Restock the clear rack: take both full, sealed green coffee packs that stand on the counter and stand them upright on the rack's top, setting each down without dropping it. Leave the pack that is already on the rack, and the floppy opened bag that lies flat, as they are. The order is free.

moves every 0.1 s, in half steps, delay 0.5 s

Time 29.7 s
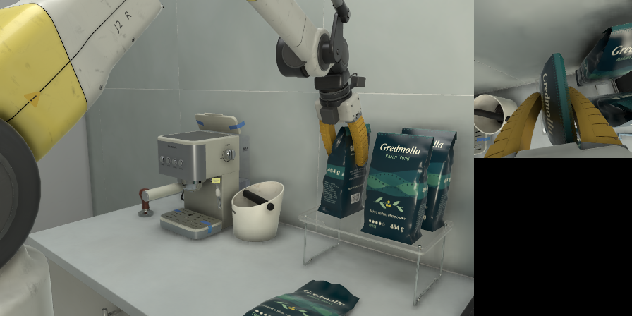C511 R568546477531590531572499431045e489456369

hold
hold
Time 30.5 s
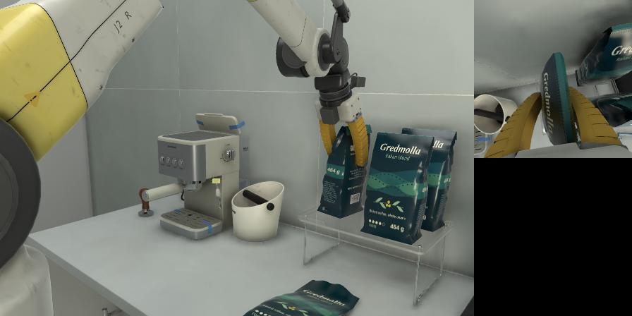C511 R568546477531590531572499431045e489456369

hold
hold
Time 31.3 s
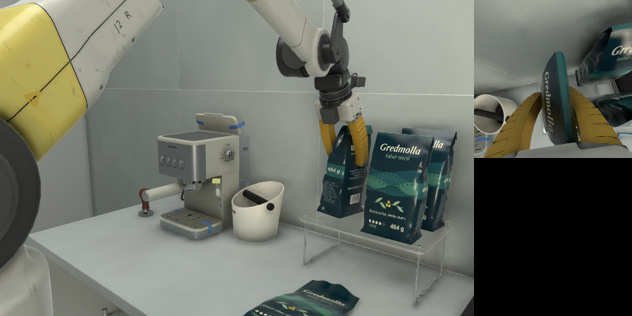C511 R568546477531590531572499431044e489456369

R498508500
R500510500
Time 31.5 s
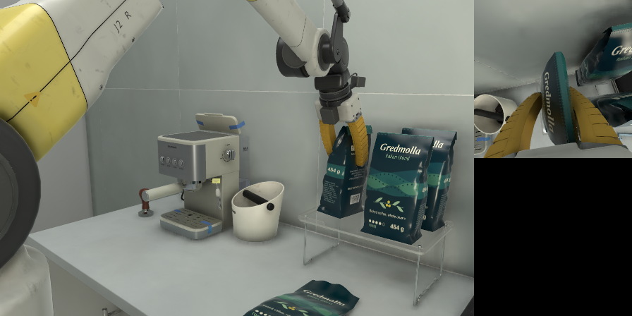C511 R568546477531590531572499431044e489456369

R500512500
R500496500
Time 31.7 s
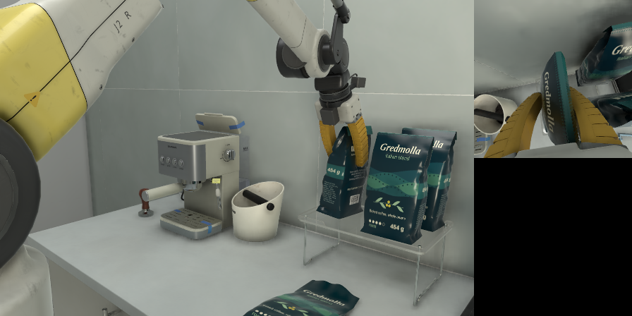C511 R568547477531590532572500431044e489456369

hold
hold
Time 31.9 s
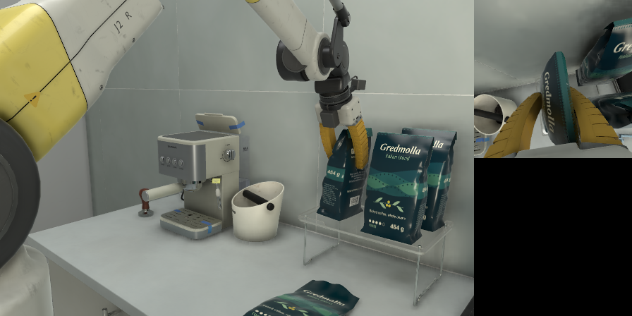C511 R568548477531590532572500431044e489456369

hold
hold
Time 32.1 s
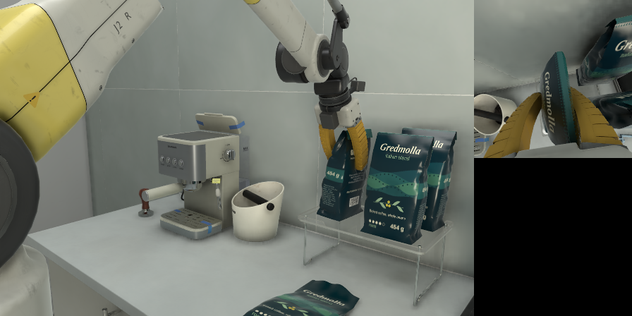C511 R568549477531590532572500431044e489456369

hold
hold
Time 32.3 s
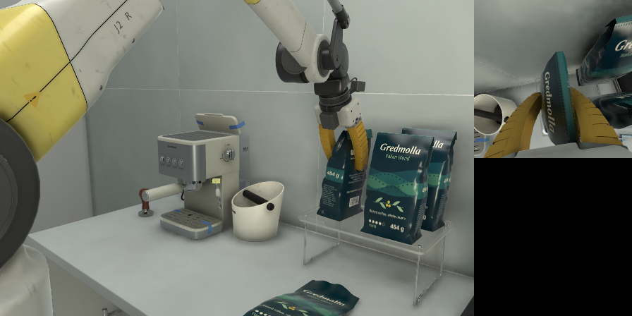C511 R568548476531590532572500431044e489456369

hold
hold
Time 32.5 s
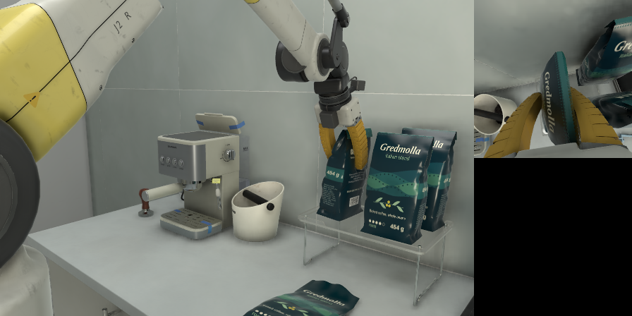C511 R568548477531590532572500431044e489456369

hold
hold
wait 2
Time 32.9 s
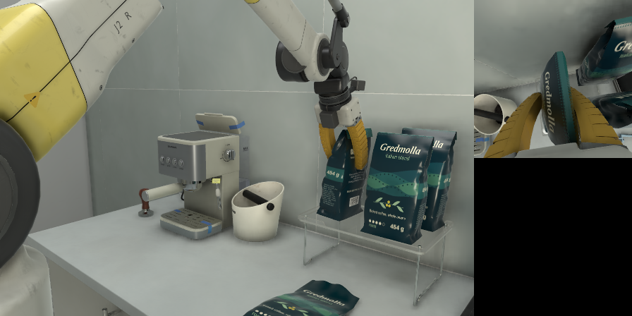C511 R568548477531590532572500431044e489456369

hold
hold
hold
R502502500500500500540
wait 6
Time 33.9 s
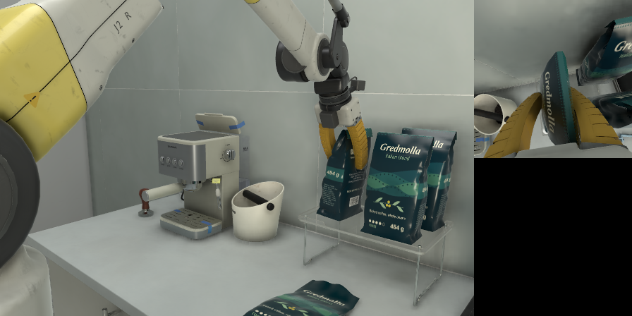C511 R568549477531590532572500431044e489456369

hold
hold
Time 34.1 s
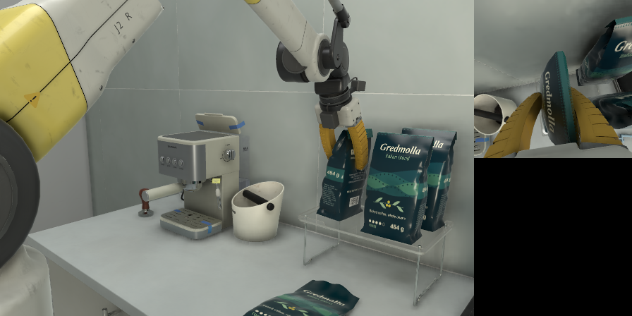C511 R568549477531590532572500431044e489456369

hold
hold
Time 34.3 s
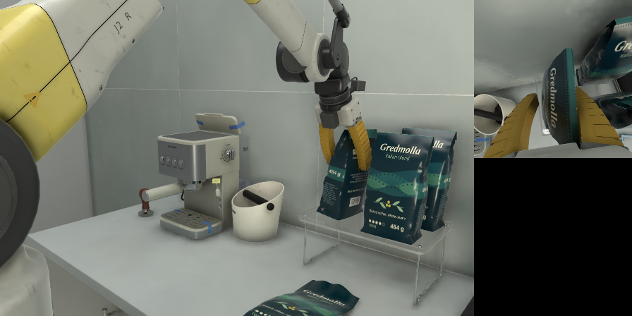C511 R568549477531590532572500431077e489456369

hold
hold
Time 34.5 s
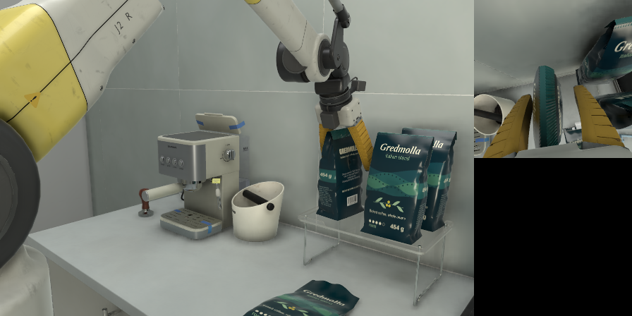C511 R568549477531590532572500431085e489456369

hold
hold
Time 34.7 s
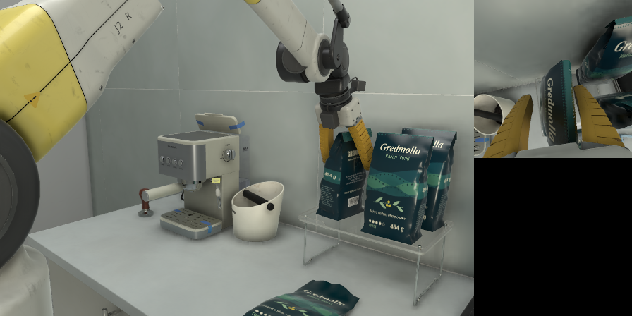C511 R568549477531590532572500431085e489456369

hold
hold
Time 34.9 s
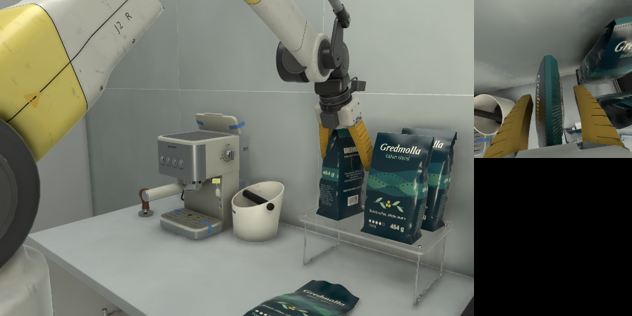C511 R568549477531590532572500431085e489456369

hold
hold
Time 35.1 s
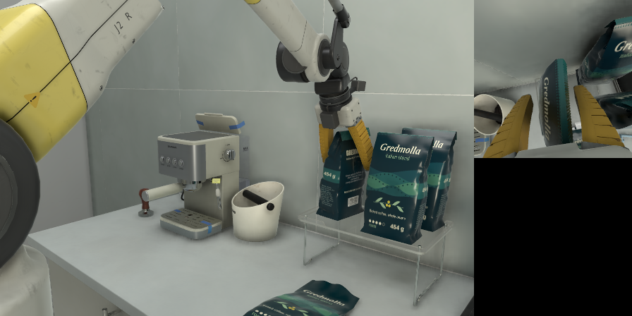C511 R568549477531590532572500431085e489456369

hold
hold
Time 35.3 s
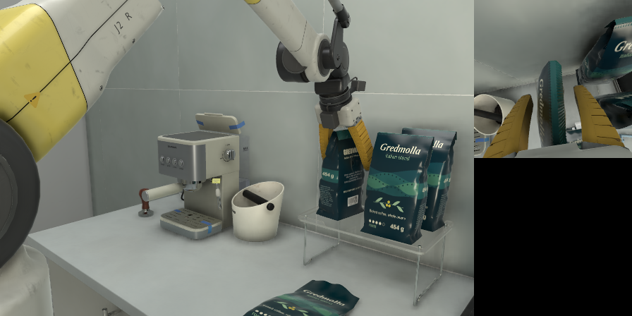C511 R568549477531590532572500431085e489456369

R500480500
R500460500
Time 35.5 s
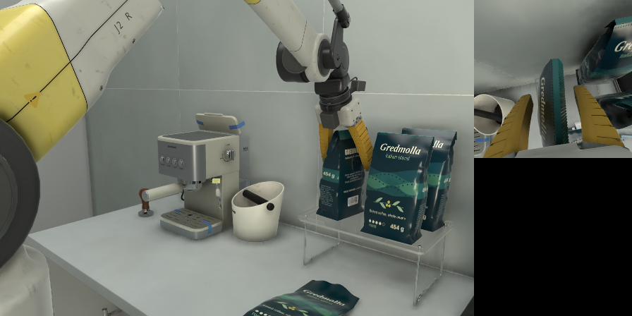C511 R568549477531590532572500431085e489456369

R500434500
R500416500
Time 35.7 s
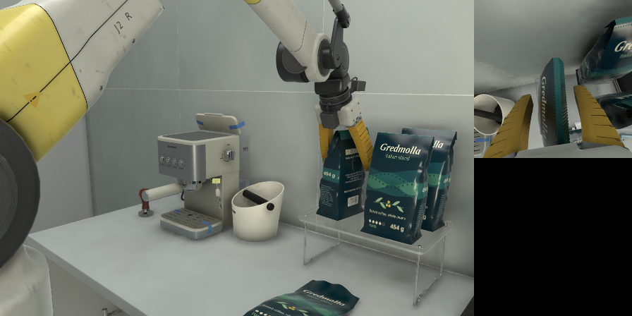C511 R568549477531590532572500431085e489456369

R500400500
R498394498
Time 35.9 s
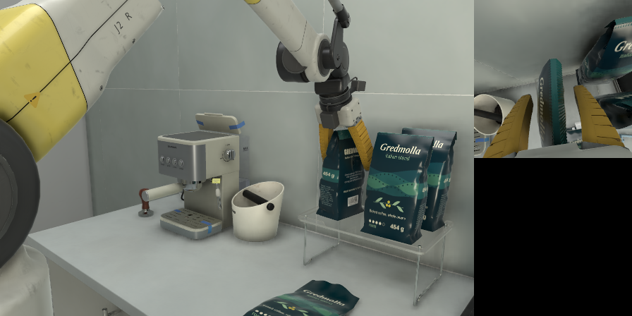C511 R568549477531590532572500431085e489456369

R487400487
R477414477
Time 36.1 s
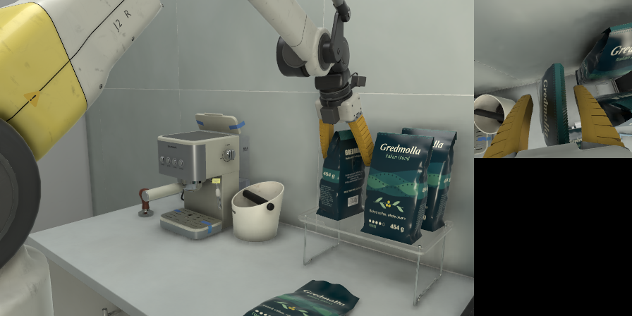C511 R568545477531590532572500431085e489455369

R470436468
R471458471
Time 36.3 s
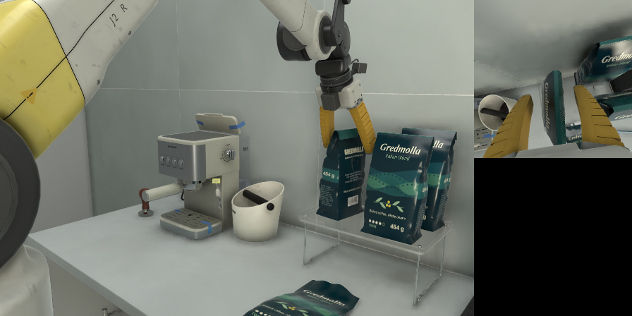C511 R568536477530590532572500431085e488453367

R483482483
hold
